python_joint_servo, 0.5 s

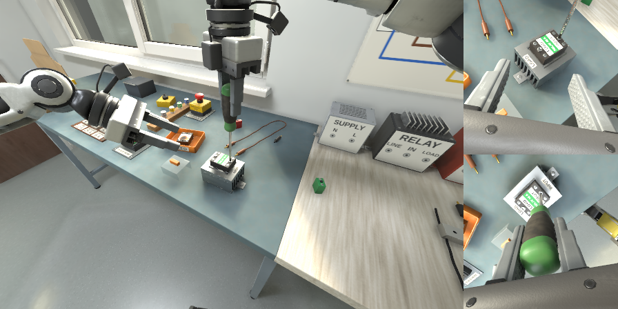R joints 115 1 -91 67 -67 99 -60, 444 46 241, 0 0 -100, -78 -62 0, 29. L joints 76 76 -71 116 121 -51 -40, 430 181 164, 28 -76 -59, -94 -35 0, 64. Torso joints 378. Base. Head 6 42. Camera 123 9 397, 74 8 -67, 11 -99 0
right.servo_j([2.004, 0.021, -1.582, 1.177, -1.169, 1.732, -1.054])
right.gripper.move(0.029)
left.servo_j([1.326, 1.331, -1.241, 2.033, 2.111, -0.883, -0.701])
left.gripper.move(0.064)
torso.move(0.378)
base.move(0.000, 0.000, 0.000)
head.move(0.108, 0.734)

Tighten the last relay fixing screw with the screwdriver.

right.servo_j([2.081, 0.010, -1.709, 1.179, -1.049, 1.651, 0.061])
right.gripper.move(0.019)
left.servo_j([1.324, 1.330, -1.242, 2.031, 2.112, -0.882, -0.704])
